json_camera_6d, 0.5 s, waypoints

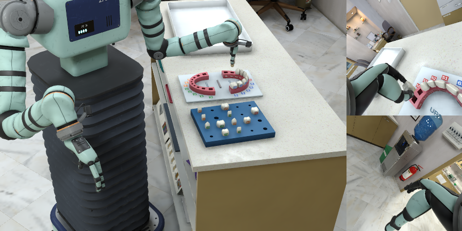R -210 155 1175, 0 82 57, 63 44 -64, 81, tips 13 -10 103, 18 89 104, 3 90 105. L 250 -233 1933, 0 82 57, -22 55 -80, 10, tips 13 -24 104, 13 -56 105, 6 -38 54. Base. Camera 999, 0 -82 -57
{"right": {"position": [-0.210, 0.155, 1.175], "rotation": [0.774, -0.362, 0.520, 0.634, 0.441, -0.636], "gripper": 0.081, "thumb": [0.013, -0.010, 0.103], "index": [0.018, 0.089, 0.104], "middle": [0.003, 0.090, 0.105]}, "left": {"position": [0.250, -0.233, 1.933], "rotation": [0.976, 0.122, -0.180, -0.218, 0.554, -0.803], "gripper": 0.010, "thumb": [0.013, -0.024, 0.104], "index": [0.013, -0.056, 0.105], "middle": [0.006, -0.038, 0.054]}, "base": [0.000, 0.000, 0.000]}

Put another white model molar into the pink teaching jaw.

{"right": {"position": [-0.210, 0.154, 1.175], "rotation": [0.774, -0.363, 0.519, 0.633, 0.439, -0.637], "gripper": 0.081, "thumb": [0.013, -0.010, 0.103], "index": [0.018, 0.089, 0.104], "middle": [0.003, 0.090, 0.105]}, "left": {"position": [0.250, -0.211, 1.948], "rotation": [0.976, 0.123, -0.181, -0.219, 0.554, -0.803], "gripper": 0.000, "thumb": [0.014, -0.030, 0.103], "index": [0.014, -0.050, 0.104], "middle": [0.006, -0.038, 0.054]}, "base": [0.000, 0.000, -0.001]}
